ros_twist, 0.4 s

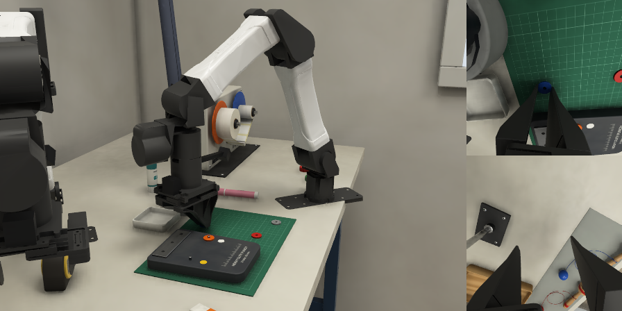R 400 -297 877, -5 0 -100, 5 100 -1, 75. L 121 1 770, 0 0 -100, 87 50 0, 19. Camera 971 -263 1184, -89 34 -30, 36 93 0

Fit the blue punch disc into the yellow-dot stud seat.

right_twist: {linear: {x: 0.000, y: 0.000, z: 0.000}, angular: {x: 0.00, y: 0.00, z: 0.00}}
right_gripper: {position: 0.075}
left_twist: {linear: {x: 0.144, y: -0.080, z: 0.087}, angular: {x: -0.02, y: -0.02, z: -0.01}}
left_gripper: {position: 0.016}
